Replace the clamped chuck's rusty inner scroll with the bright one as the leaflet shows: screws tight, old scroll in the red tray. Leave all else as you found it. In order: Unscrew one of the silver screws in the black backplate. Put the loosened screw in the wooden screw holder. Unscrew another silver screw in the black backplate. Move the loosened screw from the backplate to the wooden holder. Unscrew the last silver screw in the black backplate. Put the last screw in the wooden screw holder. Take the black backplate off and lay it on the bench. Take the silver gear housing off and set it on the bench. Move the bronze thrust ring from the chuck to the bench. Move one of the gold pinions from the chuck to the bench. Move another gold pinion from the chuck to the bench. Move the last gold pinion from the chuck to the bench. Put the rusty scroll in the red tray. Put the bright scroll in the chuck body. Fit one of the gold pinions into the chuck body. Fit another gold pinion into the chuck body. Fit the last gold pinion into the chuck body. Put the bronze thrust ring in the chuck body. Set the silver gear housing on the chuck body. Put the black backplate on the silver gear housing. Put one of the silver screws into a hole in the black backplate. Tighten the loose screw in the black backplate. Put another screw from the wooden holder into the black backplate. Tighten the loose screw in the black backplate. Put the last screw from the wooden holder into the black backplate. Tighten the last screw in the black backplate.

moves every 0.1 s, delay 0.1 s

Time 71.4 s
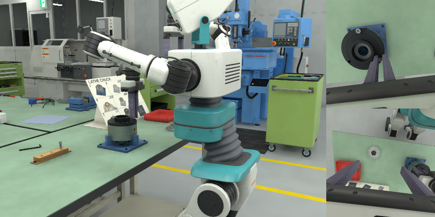C511 R510519657500600500450500413128e572484686 L463579609501600500536499593012e439497540

L500500499499440500500
L500500499500440500500
L500500500500441500500
L500500500499445500510e510484504
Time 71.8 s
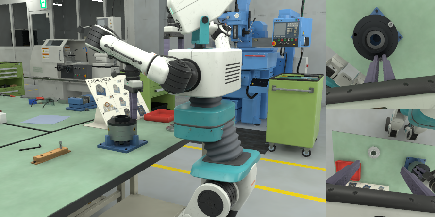C511 R510520657500600500450500413128e572484686 L463579609501600501449500586012e441491540

L500500500499466500505
L500499500500488500500
L500499500500498500500
hold
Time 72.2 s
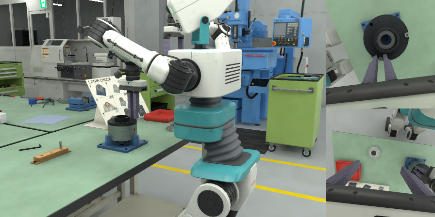C511 R510520657500600500450500413128e572484686 L463579609501600501418500558017e444487541

L500500500
hold
hold
L500500500500525500500
L500500500500550500500
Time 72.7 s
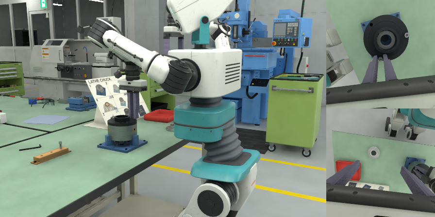C511 R510520657500600500450500413128e572484686 L463579609500600500419500558017e444487541

L499501500500559500500
L500501500500559500500
L500500500500559500500
L500500500500559500500
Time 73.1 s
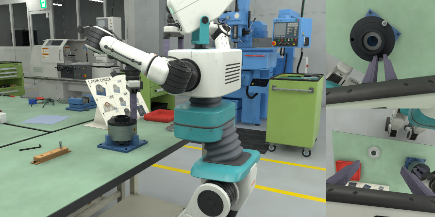C511 R510520657500600500450500413128e572484686 L463579609501600500486500599017e441493540

L500500500500559500500
L500501500500559500500
L500501500500560500500e497508499
L500500500500560500500
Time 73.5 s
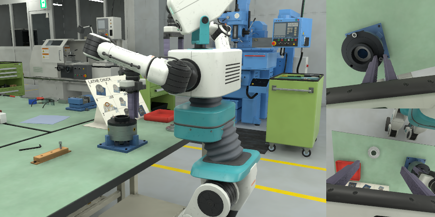C511 R510520657500600500450500413128e572484686 L463579609500600499569500573017e438499540

L500500500500559500500
L500500500500559499500
L500501500500559500500
L500501500500559500500
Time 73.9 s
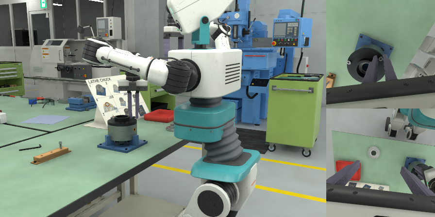C511 R510520657500600500450500413128e572484686 L463579609500600499600500491017e437503540

L500500500500560500500e498506499
L500500500500559500500
L500500500500559500500
L500500500500559500500
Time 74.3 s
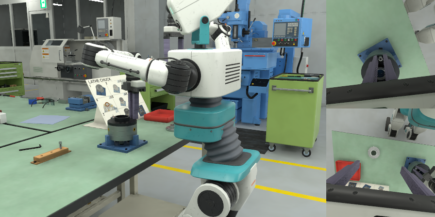C511 R510520657500600500450500413128e572484686 L463580609499600500555500417017e436506539

L500500500499559500500
L500501500499560500500
L500501501500560500500e499503499
L500500500500555500483
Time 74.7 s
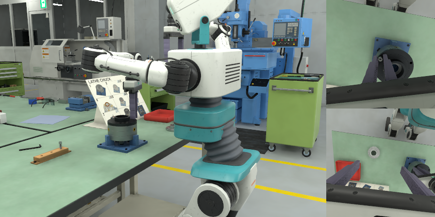C511 R510520657500600500450500413128e572484686 L463580609500600500459500409017e435510539

L500500500500534500500
L500500500500512500500
L500500500
L499500500500496500500
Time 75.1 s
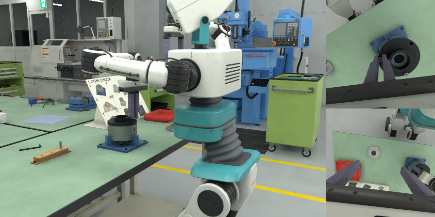C511 R510520657500600500450500413128e572484686 L463580609500600501425500434012e435511539

L499500500500475500500
L499500500500452500500
L499500500500442500500
L499500499500440500500
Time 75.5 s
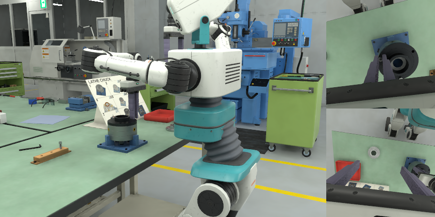C511 R510520657500600500450500413128e572484686 L463580609500600501454500411012e435510539

L499500499500440500500e502492501
L499500499499440500500
L499500499500440500500
L499500499500440500500
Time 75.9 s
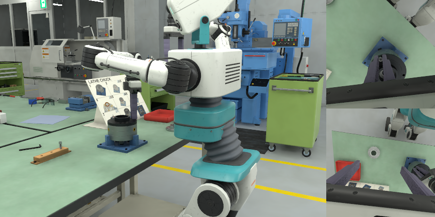C511 R510520657500600500450500413128e572484686 L463580609500600500540500408012e436507540

L499500499500440500500e503489501
L499500499499440501500
L499500499499440501500
L500500499500440500500
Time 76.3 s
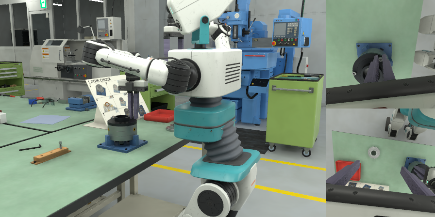C511 R510520657500600500450500413128e572484686 L463580609500600500597500474012e437504540

L500500499500440500500
L500500499500440500500e504488500
L500500499499440500500
L500500499499441500500
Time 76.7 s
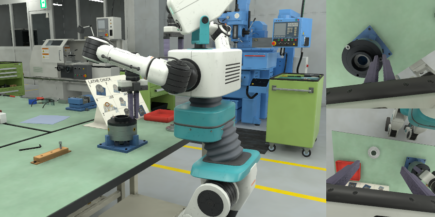C511 R510520657500600500450500413128e572484686 L463580609501600500580499560012e438500539

L500500499500441500500
L500500499500441501500
L500500499499441500500e507485502
L500500499499440500500
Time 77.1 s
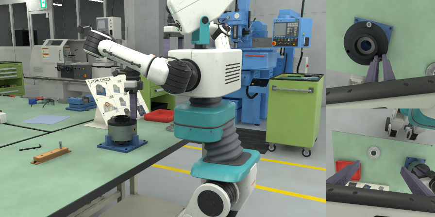C511 R510520657500600500450500413128e572484686 L463580609500600501503499600012e440495540

L500500500499440500500
L499500500499445500510
L499500500500466500505
L500499499500488501500
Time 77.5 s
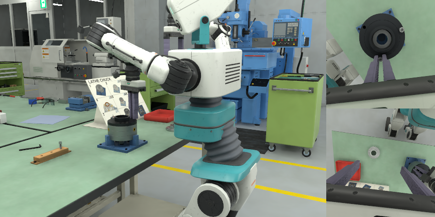C511 R510520657500600500450500413128e572484686 L463580609501600500425500566012e443489540

L500499500
hold
hold
hold
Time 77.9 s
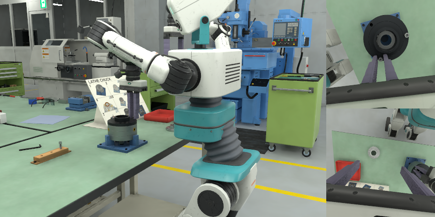C511 R510520657500600500450500413128e572484686 L463579609500600500419500558017e444488541

hold
L500500500500525499500
L500500500500550499500
L500501500500558500500
L500501500500559501500
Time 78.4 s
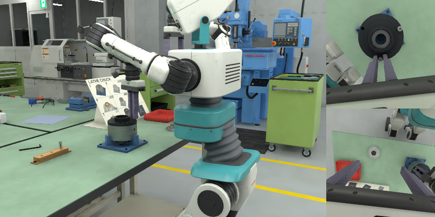C511 R510520657500600500450500413128e572484686 L463579609501600500445500583017e442491540

L500500500500560500500
L500500499500559500500
L500500499500559500500e496509499
L500500500500560500500
